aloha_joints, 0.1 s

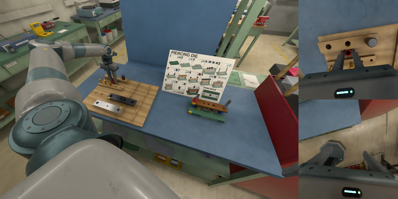R joints 68 54 -49 133 -84 115 -104, 439 -282 233, 0 0 -100, 0 -100 0, 128. L joints 84 82 -106 69 -83 69 8, 463 767 34, 0 0 -100, 38 -93 0, 30. Torso joints 735. Base. Head 42 48. Camera 113 54 638, 49 44 -75, 67 -74 0
[1.466, 1.425, -1.854, 1.206, -1.443, 1.206, 0.148, 0.23, 1.183, 0.935, -0.859, 2.325, -1.470, 2.011, -1.811, 1.00, 0.735, 0.000, 0.000, 0.000, 0.734, 0.844]

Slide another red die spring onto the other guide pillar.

[1.505, 1.444, -1.831, 1.228, -1.467, 1.263, 0.158, 0.00, 1.183, 0.936, -0.859, 2.325, -1.470, 2.010, -1.812, 1.00, 0.735, 0.000, 0.000, 0.000, 0.734, 0.844]
